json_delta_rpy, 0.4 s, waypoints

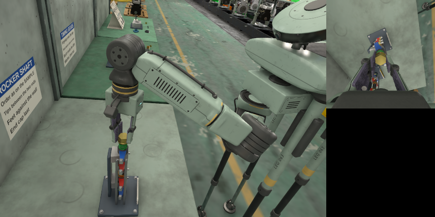R 747 72 280, 0 0 -100, -81 58 0, 25. Base. Camera 833 527 689, -33 -77 -55, -94 31 13

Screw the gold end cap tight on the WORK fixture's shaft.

{"arm": {"position": {"x": 0.0, "y": 0.0, "z": -1.0}, "rotation": {"roll": -0.2, "pitch": 0.4, "yaw": -48.4}, "grip": 0.00}}
